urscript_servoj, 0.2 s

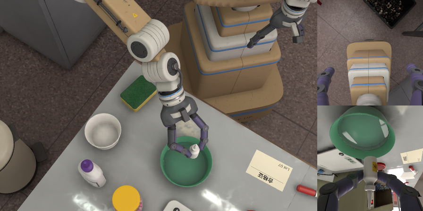R joints -41 125 44 108 -35 -4 32, 557 -328 125, 67 23 -71, -33 94 0, 19, tips 0 -18 146, 0 18 146. L joints 128 -12 -90 97 -78 30 -68, 283 -18 107, 0 0 -100, 0 -100 0, 126, tips 0 75 146, 0 -74 147. Torso joints 316. Camera 805 -480 1089, -37 9 -93, 20 98 1
servoj([-0.7219, 2.1812, 0.7694, 1.8910, -0.6164, -0.0773, 0.5665]) # right
rq_move(217) # right
set_thumb([0.000, -0.018, 0.146]) # right
set_index([0.000, 0.018, 0.146]) # right
servoj([2.2327, -0.2034, -1.5787, 1.6987, -1.3611, 0.5244, -1.1848]) # left
rq_move(0) # left
set_thumb([0.000, 0.075, 0.146]) # left
set_index([0.000, -0.074, 0.147]) # left
set_torso([0.316])

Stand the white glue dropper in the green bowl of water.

servoj([-0.7610, 2.1523, 0.7454, 1.8467, -0.5654, -0.0591, 0.4875]) # right
rq_move(247) # right
set_thumb([0.000, -0.005, 0.141]) # right
set_index([0.000, -0.001, 0.139]) # right
servoj([2.2327, -0.2023, -1.5782, 1.7003, -1.3615, 0.5244, -1.1843]) # left
